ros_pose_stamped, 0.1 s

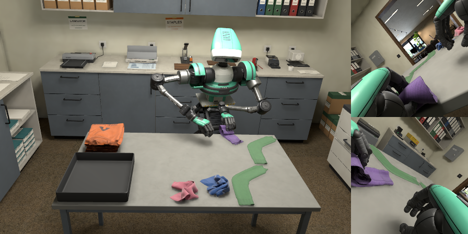R 487 -243 55, 26 28 -93, 62 69 38, 21, tips 15 29 124, 21 65 125, 4 65 125, -13 65 122, -28 68 110. L 412 -75 32, 63 -5 -77, -77 5 -63, 8, tips 16 -40 122, 20 -63 126, 4 -62 125, -13 -57 121, -28 -57 109. Base. Camera 2092 -903 1012, -87 23 -44, 25 97 3
right_pose: {position: {x: 0.4869, y: -0.2430, z: 0.0552}, orientation: {x: 0.353, y: 0.915, z: 0.179, w: 0.072}}
right_gripper: {position: 0.0205}
right_thumb: {thumb_x: 0.0152, thumb_y: 0.0293, thumb_z: 0.1241}
right_index: {index_x: 0.0209, index_y: 0.0648, index_z: 0.1253}
right_middle: {middle_x: 0.0040, middle_y: 0.0649, middle_z: 0.1251}
right_ring: {ring_x: -0.0128, ring_y: 0.0651, ring_z: 0.1218}
right_little: {little_x: -0.0279, little_y: 0.0676, little_z: 0.1095}
left_pose: {position: {x: 0.4122, y: -0.0753, z: 0.0324}, orientation: {x: -0.642, y: 0.689, z: -0.247, w: 0.228}}
left_gripper: {position: 0.0082}
left_thumb: {thumb_x: 0.0161, thumb_y: -0.0396, thumb_z: 0.1219}
left_index: {index_x: 0.0204, index_y: -0.0635, index_z: 0.1258}
left_middle: {middle_x: 0.0038, middle_y: -0.0621, middle_z: 0.1249}
left_ring: {ring_x: -0.0125, ring_y: -0.0568, ring_z: 0.1211}
left_little: {little_x: -0.0278, little_y: -0.0574, little_z: 0.1093}
base: {forward: 0.0000, left: 0.0000, turn_left: 0.000}

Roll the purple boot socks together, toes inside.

right_pose: {position: {x: 0.4871, y: -0.2429, z: 0.0550}, orientation: {x: 0.353, y: 0.915, z: 0.179, w: 0.072}}
right_gripper: {position: 0.0208}
right_thumb: {thumb_x: 0.0153, thumb_y: 0.0299, thumb_z: 0.1244}
right_index: {index_x: 0.0209, index_y: 0.0652, index_z: 0.1257}
right_middle: {middle_x: 0.0037, middle_y: 0.0655, middle_z: 0.1259}
right_ring: {ring_x: -0.0128, ring_y: 0.0650, ring_z: 0.1218}
right_little: {little_x: -0.0279, little_y: 0.0674, little_z: 0.1095}
left_pose: {position: {x: 0.4165, y: -0.0756, z: 0.0423}, orientation: {x: -0.656, y: 0.706, z: -0.199, w: 0.180}}
left_gripper: {position: 0.0000}
left_thumb: {thumb_x: 0.0189, thumb_y: -0.0618, thumb_z: 0.1117}
left_index: {index_x: 0.0204, index_y: -0.0435, index_z: 0.1188}
left_middle: {middle_x: 0.0043, middle_y: -0.0536, middle_z: 0.1213}
left_ring: {ring_x: -0.0116, ring_y: -0.0546, ring_z: 0.1204}
left_little: {little_x: -0.0278, little_y: -0.0573, little_z: 0.1093}
